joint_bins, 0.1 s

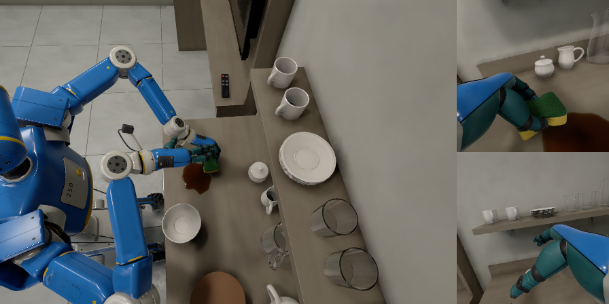R joints 91 60 -47 129 -130 89 -50, 538 -22 410, 53 61 -59, 83 -51 22, 96, tips 15 -12 123, 21 106 124, 4 106 125. L joints 74 62 -87 110 28 -36 113, 624 78 46, 16 -51 -84, -99 -8 -14, 38, tips 15 -13 125, 21 -65 126, 4 -67 126. Torso joints 591. Base. Camera 511 -365 1067, 17 41 -90, 97 -21 9

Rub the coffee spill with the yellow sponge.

128 128 128 128 128 128 128 255 128 128 128 128 128 128 128 128 128 129 128 127 127 129 130 126 60 128 128 128 128 128 128 128 128 128 128 128 128 128
